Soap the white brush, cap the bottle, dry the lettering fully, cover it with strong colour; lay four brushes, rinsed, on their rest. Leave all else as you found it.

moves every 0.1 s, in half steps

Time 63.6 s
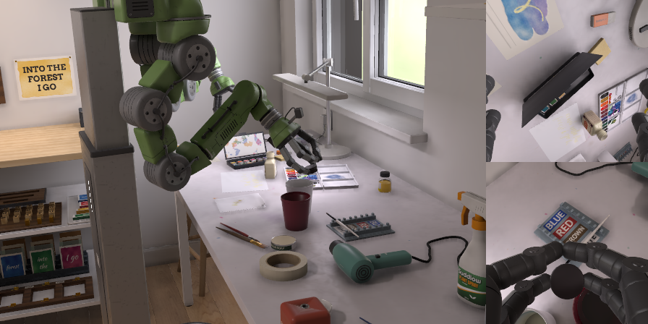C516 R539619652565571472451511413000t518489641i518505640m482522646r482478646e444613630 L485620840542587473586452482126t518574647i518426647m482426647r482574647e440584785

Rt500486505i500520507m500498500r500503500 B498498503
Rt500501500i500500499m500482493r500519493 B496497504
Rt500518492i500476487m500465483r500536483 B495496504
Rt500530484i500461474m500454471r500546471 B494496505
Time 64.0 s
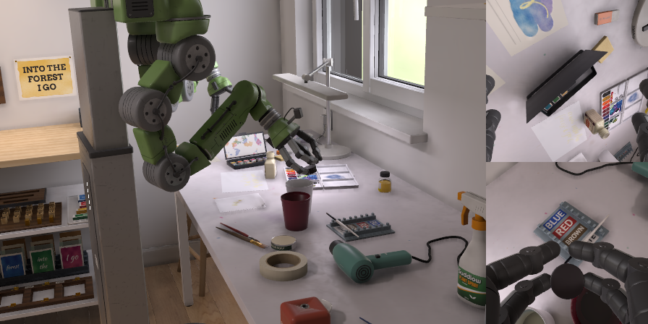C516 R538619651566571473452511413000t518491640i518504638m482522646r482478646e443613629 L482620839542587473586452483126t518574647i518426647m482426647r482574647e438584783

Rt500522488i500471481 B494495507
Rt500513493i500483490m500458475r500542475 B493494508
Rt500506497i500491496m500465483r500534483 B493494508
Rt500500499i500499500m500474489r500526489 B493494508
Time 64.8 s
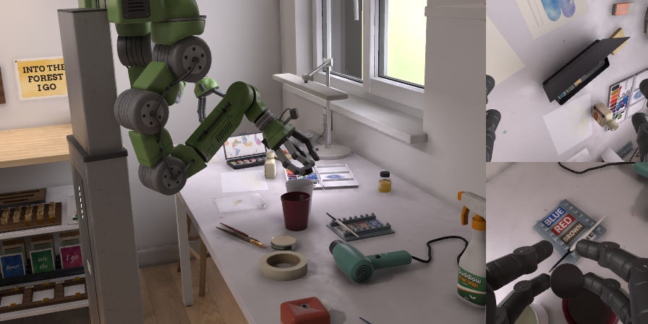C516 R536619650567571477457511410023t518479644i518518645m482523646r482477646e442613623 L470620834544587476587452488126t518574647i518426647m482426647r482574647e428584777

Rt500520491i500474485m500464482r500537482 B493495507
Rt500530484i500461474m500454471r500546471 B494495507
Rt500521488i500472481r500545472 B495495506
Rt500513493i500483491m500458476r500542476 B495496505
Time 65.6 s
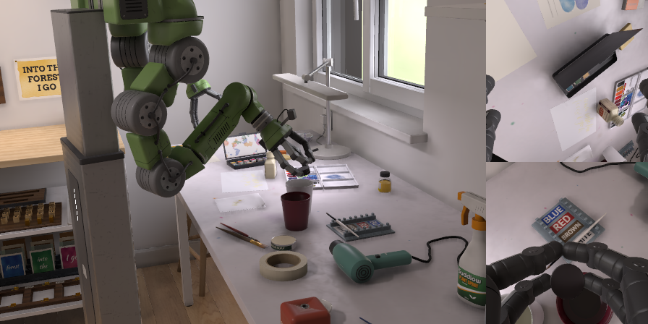C516 R534619649567571478459511409001t518488641i518506639m482522646r482478646e441613619 L463620831544587477587452490126t518574647i518426647m482426647r482574647e423584772

Rt500486505i500519508m500497500r500502500 B499499501
Rt500501500i500499500m500482494r500518494 B498498503
Rt500520492i500475486m500465483r500536483 B497497504
Rt500531483i500461473m500454471r500546471 B496496505
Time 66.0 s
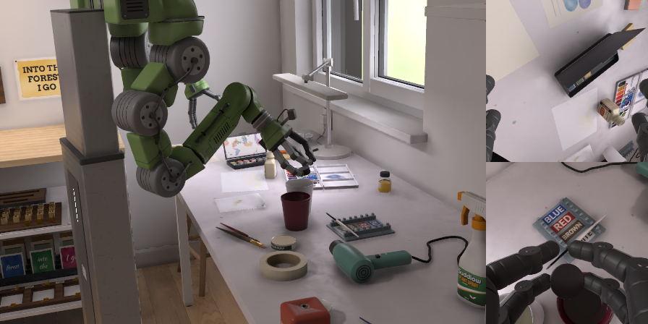C516 R534619649568571479460511409000t518491640i518503638m482521646r482478646e441613618 L462620831545587477588453491126t518574647i518426647m482426647r482574647e422584771

Rt500522488i500471480r500546472 B494496506
Rt500513493i500483490m500458475r500542476 B493495507
Rt500506497i500491496m500465483r500534483 B493494507
Rt500500499i500499501m500474489r500526489 B493494508
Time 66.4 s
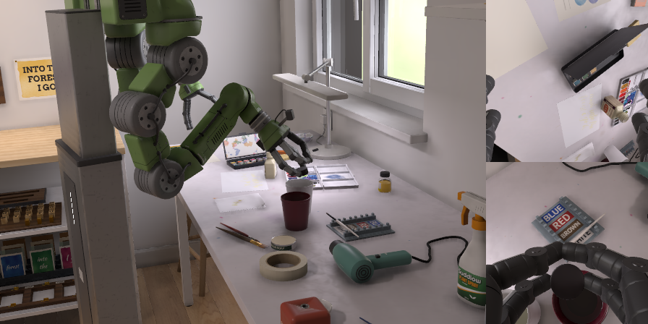C516 R533619648568571480462511408000t518492640i518503638m482521646r482479645e440613615 L456620828545587478588452493126t518574647i518426647m482426647r482574647e418584768

Rt500493502i500508504m500483494r500517494 B492494509
Rt500487505i500517507m500493498r500507499 B492493509
Rt500486505i500519507m500497500r500502500 B492493508
Rt500501500i500499500m500482494r500518494 B493494508
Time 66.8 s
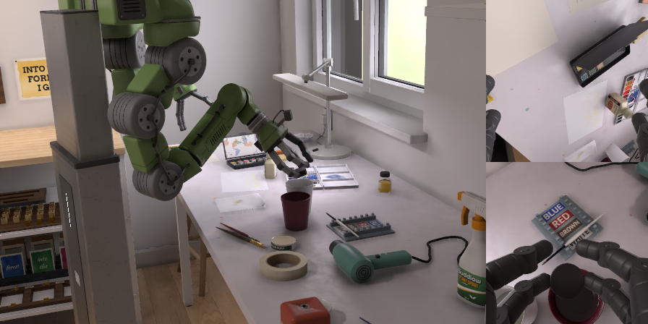C516 R531619647569571482465511407023t518479645i518518644m482523646r482477646e440613612 L450620825546587479588452495126t518574647i518426647m482426647r482574647e414584764

Rt500520491i500475486m500464482r500536482 B493495508
Rt500531484i500461474m500454471r500546471 B494495507
Rt500522488i500471480 B495495506
Rt500513493i500483490m500458475r500543475 B496496505
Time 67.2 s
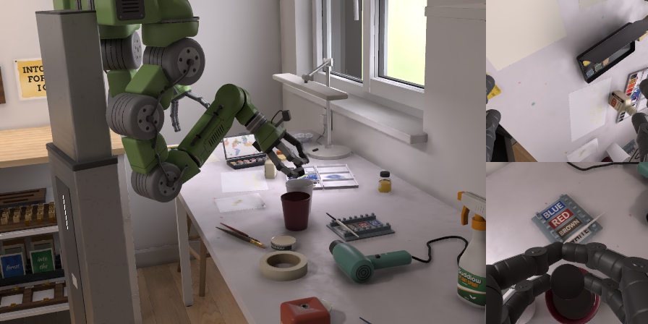C516 R530619646569571484467511406000t518493640i518502637m482521645r482479645e440613609 L446620823546587480588452497126t518574647i518426647m482426647r482574647e410584761

Rt500506497i500491496m500465483r500535483 B496497504
Rt500500499i500499501m500474489r500526489 B497498503
Rt500493502i500507504m500483494r500517494
Rt500487504i500516506m500493498r500507498
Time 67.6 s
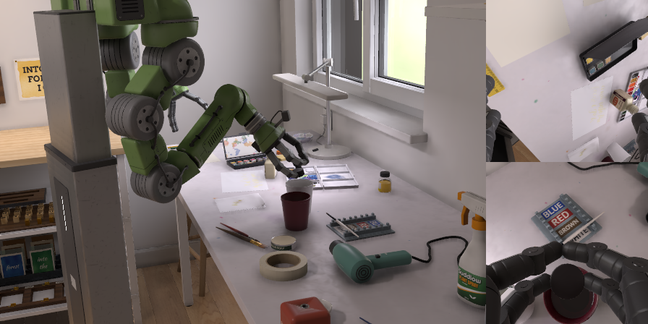C516 R530619646569571484467511406001t518488641i518505640m482522646r482478646e440613608 L444620822546587481588452497126t518574647i518426647m482426647r482574647e409584759

Rt500486505i500519507m500497500r500503500
Rt500503499i500497498m500479492r500521492
Rt500521490i500473484m500462480r500538480
Rt500530484i500462475m500454471r500546471
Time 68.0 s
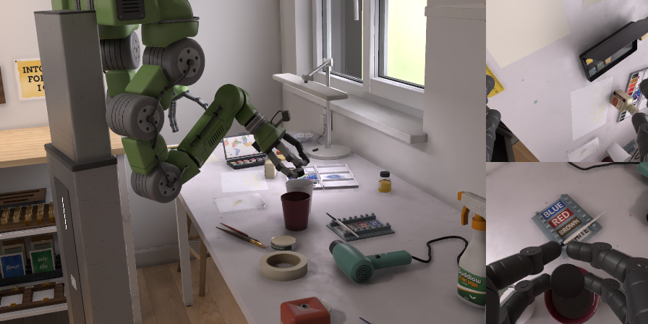C516 R530619646569571484467511406000t518492639i518503637m482521646r482478645e440613608 L444620822546587481588453497126t518574647i518426647m482426647r482574647e409584760

Rt500520489i500473482m500455472r500545472
Rt500512494i500484491m500459476r500541476
Rt500506498i500492497m500466484r500534484
Rt500499500i500500501m500475490r500525490
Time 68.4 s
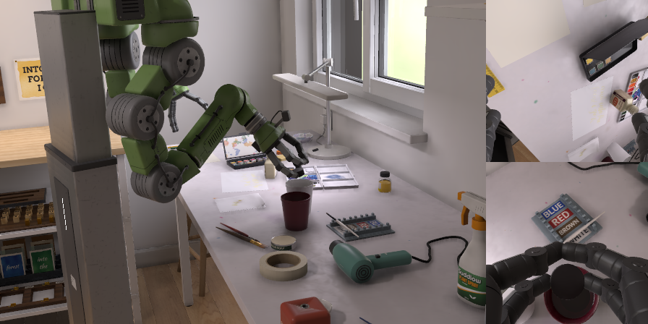C516 R530619646569571484467511406000t518492640i518503638m482521645r482478645e440613608 L444620822546587481588453497126t518574647i518426647m482426647r482574647e409584760

Rt500493503i500509505m500484495r500516495
Rt500487505i500517507m500494499r500506499 Lt500499500i500501500m500501500r500499500
Rt500487505i500519507m500497500r500503500 L508498494501500501500t500494500i500506500m500506500r500494500
Rt500504499i500496498m500479492r500521492 L524498493504500504500t500488500i500512500m500512500r500488500e516500493
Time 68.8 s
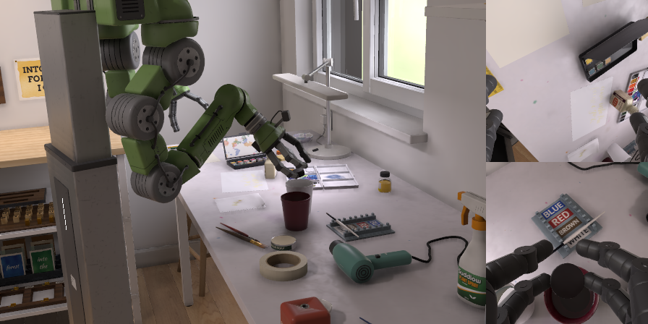C516 R530619646569571484467511406023t518479645i518518645m482523647r482477646e440613608 L446620822545587481588453497125t518570647i518430647m482430647r482570647e409585759

Rt500522489i500472483m500462479r500538480 L545500489508502511500t500489500i500512500m500512500r500488500e525502486
Rt500530484i500461474m500454471r500546471 L565500480513502516500t500491500i500511500m500511500r500489500e538508479
Rt500520489i500473482 L581502473517500517500t500494500i500511500m500511500r500489500
Rt500511494i500484491m500460477r500541477 L586502468520500517500t500495500i500511500m500511500r500489500
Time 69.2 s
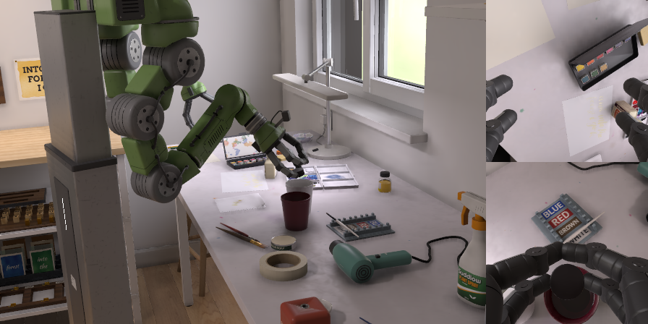C516 R530619646569571484467511406000t518493640i518502637m482521645r482478645e440613608 L460621818535593490593464492098t518558647i518444647m482444647r482556647e417587755

Rt500505497i500493497m500468484r500533484 L586502459523500517500t500495500i500511500m500511500r500489500
Rt500498500i500501501m500476490r500524490 L584502451525500517500t500493500i500511500m500511500r500489500
Rt500492503i500509505m500486496r500515496 L582504441530500516500t500492500i500511500m500511500r500489500
Rt500486505i500519507m500496499r500505499 L584506431533498513500t500492500i500511500m500511500r500489500
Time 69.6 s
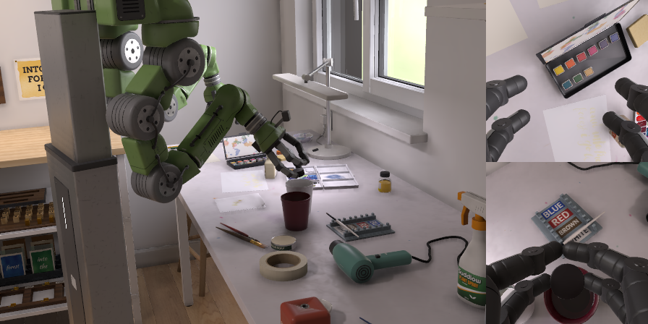C516 R530619646569571484467511406003t518488642i518507640m482522646r482478646e440613608 L479623807522597510597479486077t518550647i518457647m482457647r482543647e426593744

Rt500487505i500518507m500497500r500503500 L584506420537498511500t500491500i500505500m500505500r500495500
Rt500505499i500494498m500479492r500522492 L578506411541498510500t500491500i500504500m500504500r500496500
Rt500523489i500470483m500461480r500538480 L569508405544498507500t500491500
Rt500530483i500460474m500454471r500546471 L564510403544498504500t500498500i500509499m500509499r500491499
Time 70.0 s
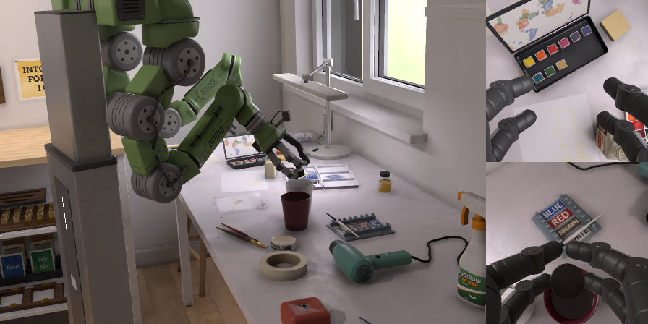C516 R530620646569571484467511406000t518492640i518503638m482521646r482478646e440613608 L495624789515590541598491484062t518539647i518462647m482462647r482538647e429601727

Rt500520488i500473481 L557512404544498501500t500486497i500526494m500526494r500474494
Rt500511494i500485492m500460478r500540478 L550516405545498500500t500497499i500503499m500503499r500497499
Rt500504498i500493497m500468485r500532485 L544522411545498500500t500499500i500493501m500493501r500507501
Rt500498501i500502502m500477491r500523491 L538530417547500499500
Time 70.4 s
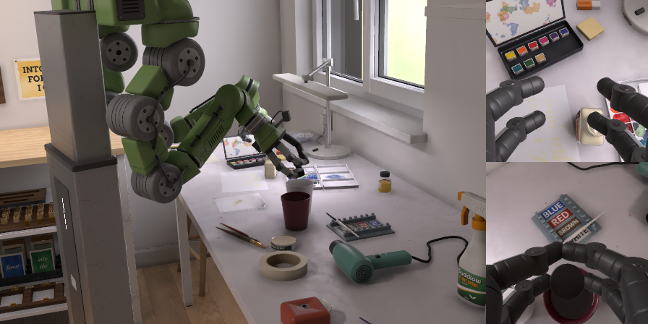C516 R530620645569571484467511406000t518491640i518503638m482521646r482478646e440613608 L506628770514571569599497483051t518535646i518468646m482468646r482532646e427609713

Rt500492503i500510505m500486496r500514496 L533542422550500496500
Rt500486505i500519508m500497500r500503500 L527558425554502494500
Rt500493503i500510504m500489497r500511497 L518570436557504492500
Rt500510496i500488494m500472488r500528488 L509578449555506490500
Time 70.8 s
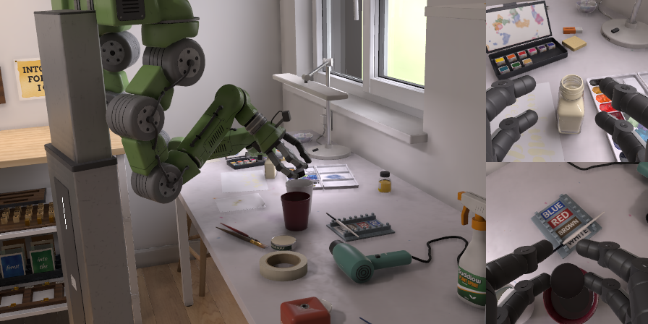C516 R530620645569571484467511406019t518481644i518516644m482522646r482477647e440613608 L511640755517536592598500481057t518537647i518463647m482463647r482537647e424616706

Rt500526487i500466479m500457475r500543475 L500570466544506490500
Rt500526485i500466477m500454471r500546471 L496550482528504492500
Rt500515491i500480486m500456473r500544473 L496528493514502494500
Rt500508496i500489494m500464481r500536481 L496512499504502499500
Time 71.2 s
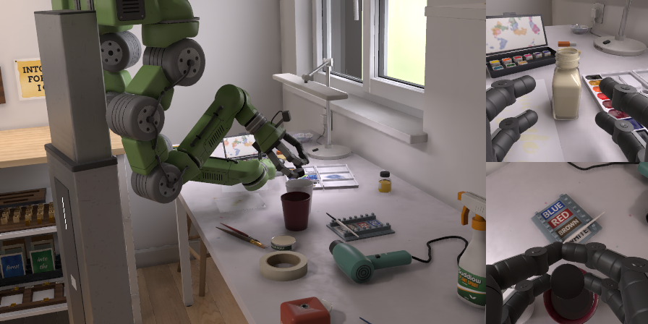C516 R530620645569571484467511406000t518492640i518502637m482521646r482479646e440613608 L512649751521517596598500478057t518537647i518463647m482463647r482537647e425619704

Rt500501499i500497499m500472488r500528488
Rt500495502i500506503m500481493r500519493
Rt500489504i500515506m500491497r500509497 L499498501
Rt500486505i500520507m500497499r500503499
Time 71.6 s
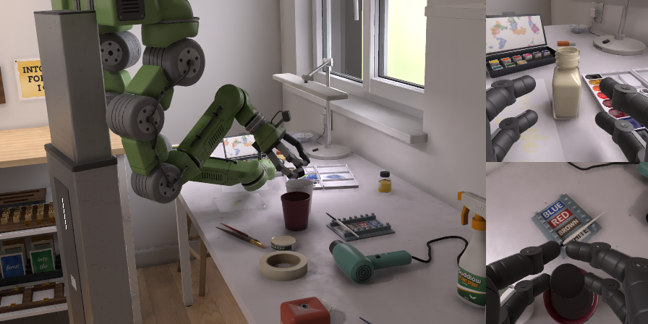C516 R530620645569571484467511406009t518485643i518510642m482522646r482477646e440613608 L511649752522517596598500478057t518537647i518463647m482463647r482537647e424620704

Rt500495502i500507503m500488497r500512497 L499498501
Rt500514494i500482491m500470487r500530487 L499498504
Rt500529485i500462477m500456474r500544474
Rt500526485i500466477m500454471r500546471 L497500503
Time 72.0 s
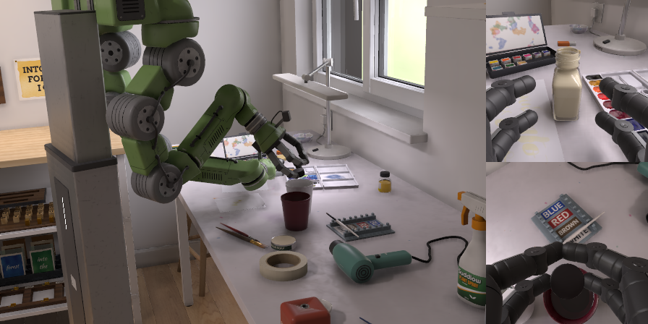C516 R530620645569571484467511406000t518492640i518502637m482521646r482478646e440613608 L511649752522518596598500478057t518537647i518463647m482463647r482537647e424620704

Rt500513493i500482489m500458475r500543475
Rt500507497i500491496m500465483r500535483
Rt501500500i500499500m500474489r500526489
Rt500494502i500508504m500483494r500517494 L501502507500498500500
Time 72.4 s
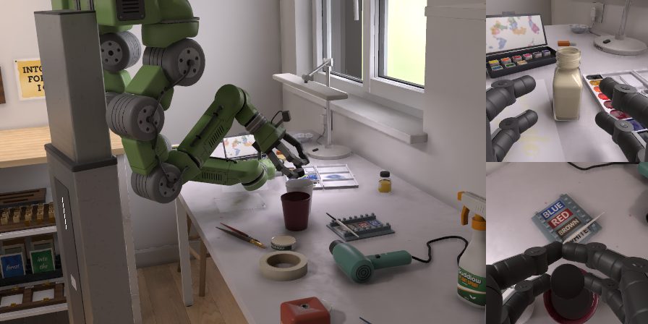C516 R530620645569571484467511406000t519491641i518503638m482522646r482478646e440613608 L511649752522518596598500478057t518537647i518463647m482463647r482537647e424620704

Rt500487504i500517506m500493498r500507498 L504504516500496500500
Rt500486505i500519508m500497500r500503500 L507508527500494500500
Rt500501500i500499500m500481494r500519494 L507514535
Rt500520491i500474486m500464482r500536482 L506512537500498500500
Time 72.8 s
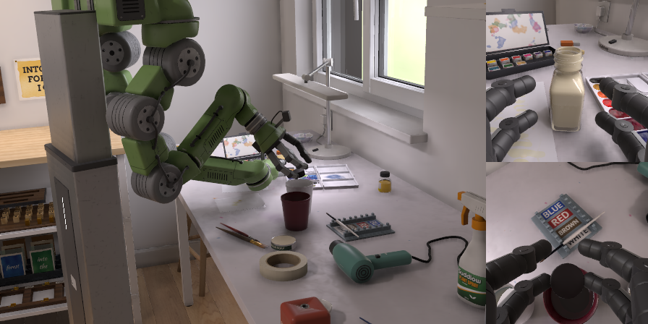C516 R530620645569571484467511406016t519482644i518515644m482522646r482478646e440613608 L513652759518517597598500481057t518537647i518463647m482463647r482537647e428619705

Rt500530484i500461474m500454471r500546471 L506510534500498500500
Rt500522488i500471480 L504508524
Rt500512493i500483490m500458476r500541476 L501506516
Rt500506497i500492496m500466483r500534483 L499502507
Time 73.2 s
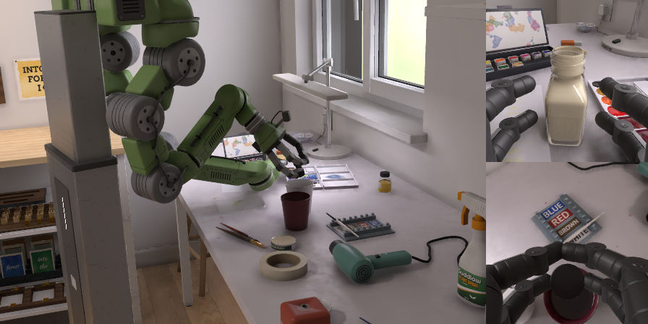C516 R530620645569571484467511406000t518492640i518502637m482521646r482479645e440613608 L514653764517517597598500482057t518537647i518463647m482463647r482537647e430619706

Rt500499500i500500501m500475490r500525490
Rt500493503i500508504m500484495r500516495
Rt500487505i500517507m500494499r500506499
Rt500486505i500519507m500497500r500503500
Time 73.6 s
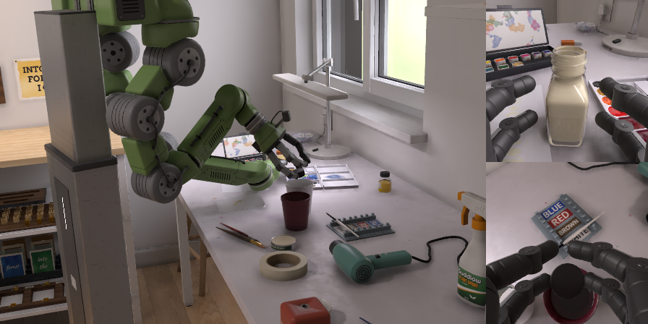C516 R530620645569571484467511406013t518483644i518512643m482523647r482477646e440613608 L514653764518517597598500482057t518537647i518463647m482463647r482537647e430619707

Rt500502499i500499499m500481493r500519493
Rt500520491i500474486m500464482r500536482
Rt500530483i500461474m500454470r500546471 L497498497
Rt500522488i500471481m500454471
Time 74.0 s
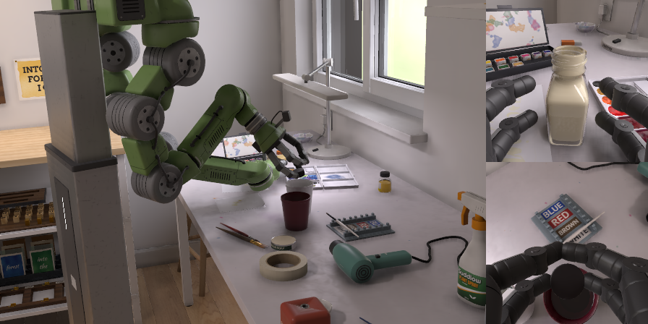C516 R530620645569571484467511406000t518492639i518502637m482521645r482479646e440613608 L514653764518517597598500482057t518537647i518463647m482463647r482537647e430619707

Rt500512493i500483490m500458476r500542476
Rt500506497i500492496m500466483r500534483
Rt500499500i500500501m500475489r500526489
Rt500493503i500508505m500484495r500516495 Lt500495500i500505500m500505500r500495500
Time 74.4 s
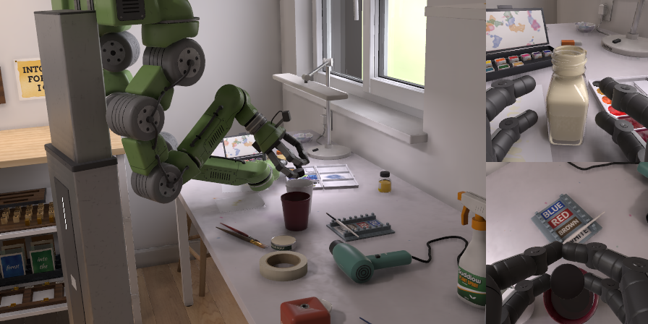C516 R530620645569571484467511406000t518491640i518503638m482522646r482478646e440613608 L514653764518517597598500482057t518537647i518463647m482463647r482537647e430619707

Rt500487505i500517508m500494499r500506499
Rt500486505i500519507m500497500r500502500 Lt500495500i500505500m500505500r500495500
Rt500502499i500498498m500481493r500519493 Lt500495500i500505500m500505500r500495500
Rt500520491i500474485m500464482r500536482 Lt500495500i500505500m500505500r500495500
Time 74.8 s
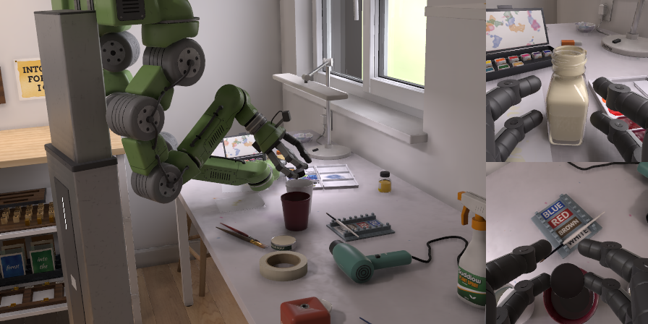C516 R530620645569571484467511406016t519482644i518514643m482522646r482478646e440613608 L514653764518517597598500482045t518530647i518469647m482469647r482531647e430619707

Rt500530484i500461474m500454471r500546471 Lt500495500i500505500m500505500r500495500
Rt500522488i500471481 Lt500495500i500505500m500505500r500495500
Rt500513493i500483490m500458476r500542476 Lt500495500i500505500m500505500r500495500
Rt500506497i500492496m500466483r500534483 Lt500495500i500505500m500505500r500495500
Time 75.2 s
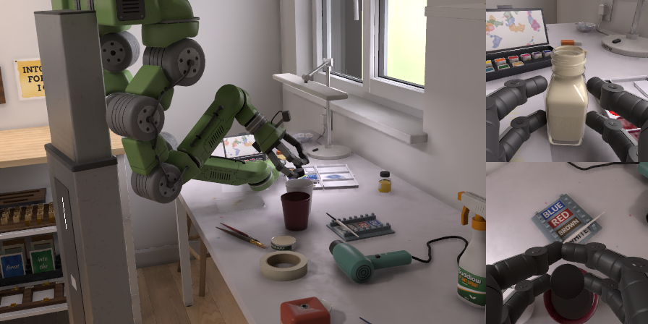C516 R530620645569571484467511406000t519492640i518502637m482521646r482479646e440613608 L514653764518517597598500482034t518524647i518475647m482475647r482525647e430619706

Rt500499500i500500501m500474490r500526490 Lt500499500i500505500m500505500r500495500
Rt500493502i500508504m500484494r500516494 Lt500498499i500502499m500502499r500498499
Rt500487504i500517507m500494498r500506498 Lt500485494i500520492m500521492r500480492
Rt500487504i500519507m500497499r500503499 Lt500472487i500537481m500538481r500462481
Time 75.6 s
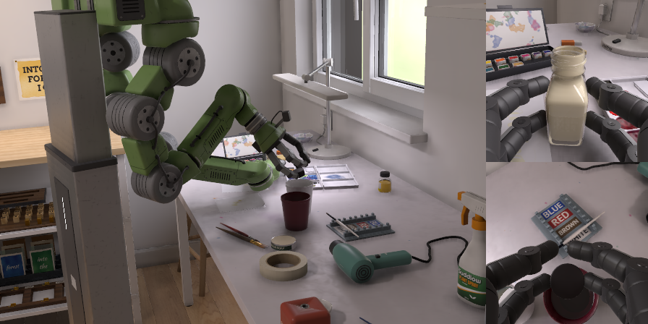C516 R530620645569571484467511406013t519483643i518512642m482522646r482477646e440613608 L514653764518517597598500482030t518523646i518477646m482477646r482523646e430619707

Rt500502499i500499499m500481493r500519493 Lt500464481i500547471m500548470r500452470
Rt500520491i500474486m500464482r500536482 Lt500466482m500547471r500453471
Rt500530485i500461475m500454472r500546472 Lr500454472
Rt500521489i500471481
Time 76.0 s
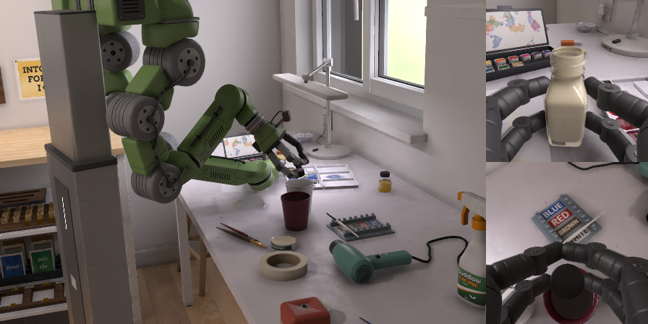C516 R530620645569571484467511406000t519492639i518502637m482521645r482479645e440613608 L514653764518517597598500482027t519521645i518478646m482477646r482522646e430619707

Rt500513493i500483489m500458475r500542475
Rt500506497i500491496m500465483r500535483
Rt500500499i500499500m500474489r500526489 L497496500
Rt500493503i500508504m500483495r500517495 L497486500
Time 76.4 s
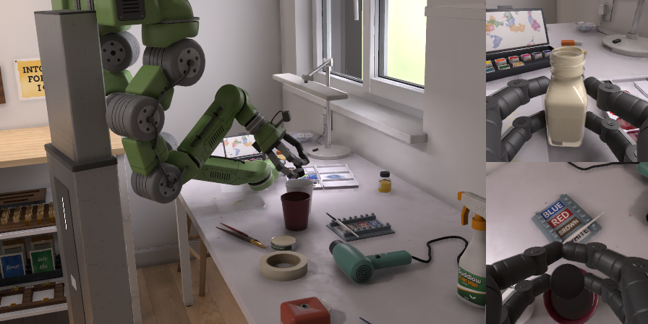C516 R530620645569571484467511406000t519491640i518503638m482522646r482478646e440613608 L514653764517518597598500482027t519521645i518478646m482477646r482522646e429619707

Rt500487505i500517507m500493499r500507499 L497472500
Rt500486505i500519507m500497499r500503499 L497462500
R496498507t500502499i500498499m500480493r500520493 L493460499501502499500
R491498523499498501500t500521490i500473485m500463481r500537481 L489462497501506499500
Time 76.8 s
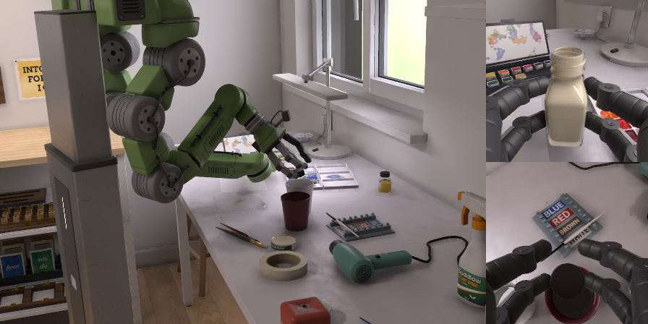C516 R530620647569571484467511406016t519482643i518514643m482522646r482478646e440613608 L513646763519518597598500481027t519521645i518478646m482477646r482522646e427619707

R486500545499494504500t500530484i500461474m500454471r500546471 L477474497501508501500
R480500574497490506500t500521489i500471481 L467484496501510501500
R476498595497486506500t500512494i500483490m500458476r500542476 L456490490501514499500
R472498607497484508500t500506497i500492496m500466483r500534483 L443494486501516499500
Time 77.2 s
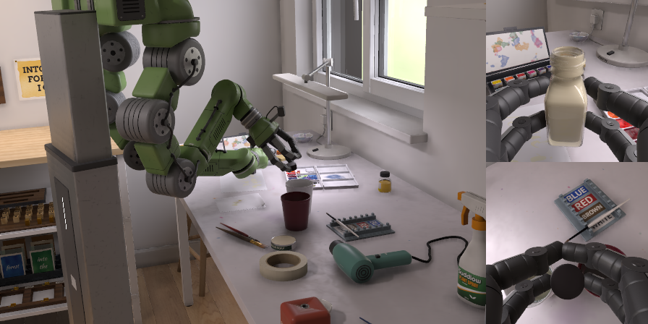C516 R526620664567573488475507404000t519492640i518502638m482521646r482479645e448612613 L506642762528517594596500472027t519521645i518478646m482477646r482522646e415620707

R469500613497484508500t500499500i500500501m500474489r500525489 L432498480500516500500
R469500613497484508500t500493503i500508504m500484495r500516495 L428502479500514500500
R469500613497484508500t500487505i500517507m500494499r500506499 L431504481501512499500
R470498614500484508500t500486505i500519507m500497500r500503500 L439508487501510499500
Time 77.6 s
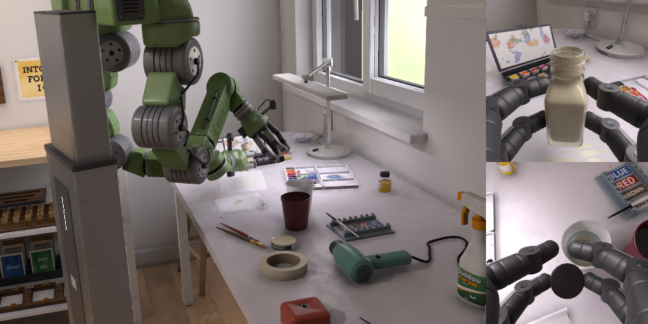C516 R519620689563577493485503401013t519483644i518512643m482522646r482477646e456609628 L491643757538518591592500461027t519521645i518478646m482477646r482522646e394619709

R470498614500482508500t500502499i500498499m500481493r500519493 L453510493503508500500
R472500613499482507500t500520490i500474485m500464481r500536481 L467508496503506500500
R473500612499482507500t500530484i500461474m500454471r500546471 L483504497500504500500
R474500607501484507500t500522488i500471481 L493502499
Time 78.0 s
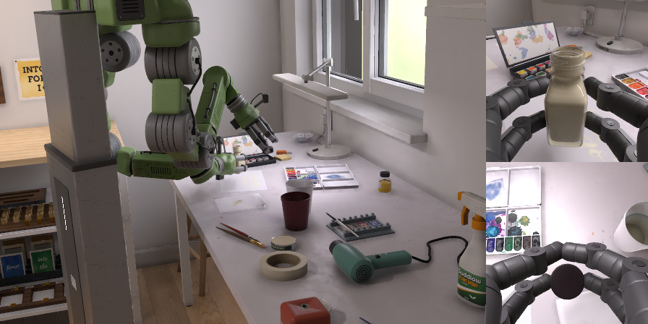C516 R513620715560580499497500400000t519492639i518502637m482521646r482479645e460605646 L485645757542518589591500457027t519521645i518478646m482477646r482522646e385618710

R476500600501484507500t500513493i500483490m500458475r500542476
R476500595500484506500t500506497i500491496m500466483r500534483
R477500590500484506500t500499500i500499500m500474489r500526489
R479500589501486504500t500493503i500508504m500484494r500516495
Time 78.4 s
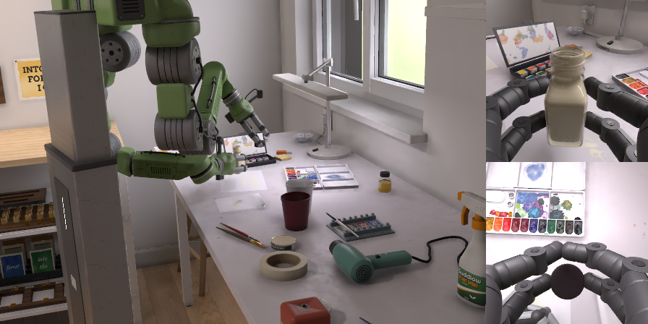C516 R508621736556583504508499400000t519491640i518503638m482522646r482478645e461600662 L485645757542518589591500458027t519521645i518478646m482477646r482522646e385618710

R479500586501486504500t500487505i500517507m500494499r500506499
R480500582501486504500t500486505i500519508m500497500r500502500
R483500574501486504500t500502499i500498499m500480493r500520493
R484498564503488503500t500521490i500473485m500463481r500537481
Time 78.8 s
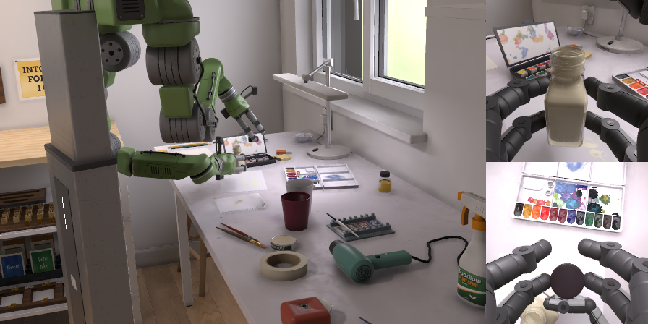C516 R503621754553584508517499402016t519482644i518514643m482522646r482478646e461595675 L485645757542518589591500458027t519521645i518478646m482477646r482522646e385618710

R489498548503492503500t500530483i500461473m500454470r500546471
R494500531503494503500t500521488i500472481m500455472
R497500514t500512493i500483490m500458476r500542476 Lt499468484i501546472m501547471r501454472
R499498504t500506498i500492497m500466484r500534484
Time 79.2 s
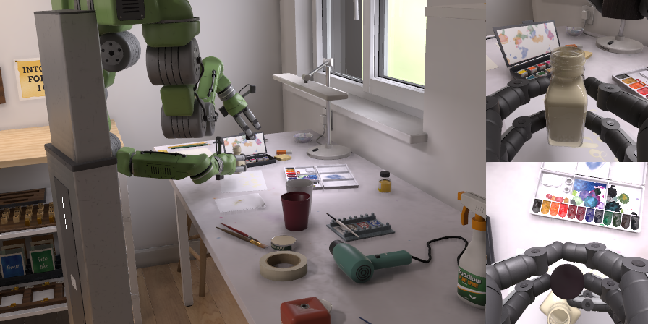C516 R502621760552585511521500402000t519492639i518502637m482521645r482479646e461592681 L485645757542518589591500458027t519521645i518478646m482477646r482522646e385618711

Rt500500501i500500501m500475490r500526490
Rt500493503i500509504m500484495r500516495
Rt500487505i500517507m500494499r500506499
Rt500486504i500519507m500497499r500503499
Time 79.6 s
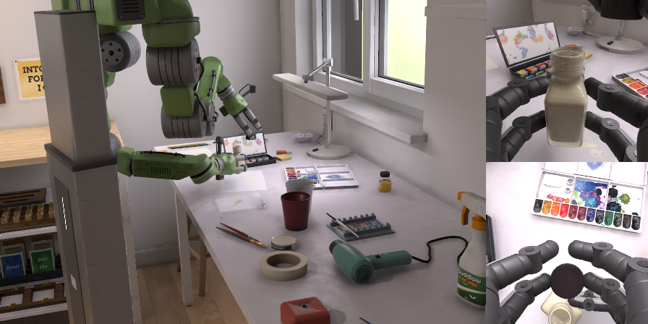C516 R502621760552585511521500402014t519483644i518513643m482522646r482477646e461592681 L485645757542517589591500458027t518521645i518478646m482477646r482522646e384618711

Rt500502499i500499499m500482493r500519493
Rt500520491i500474486m500465482r500536482 L500498497
Rt500530484i500461474m500454471r500546471
Rt500522488i500470481m500455472
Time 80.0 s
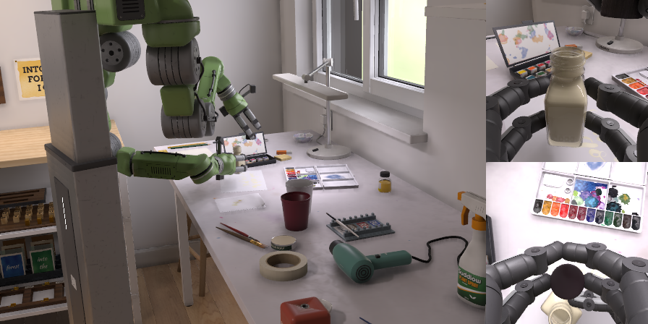C516 R502621760552585511521500402000t519492639i518502637m482521645r482479645e461592681 L485645757542517589591500458027t518521645i518478646m482477646r482522646e385618710

Rt500513493i500483490m500458476r500542476 L499498496
Rt500506497i500491496m500465483r500534483
Rt500500499i500499500m500474489r500526489 L500498497
R494500497t500493503i500508504m500483495r500517495
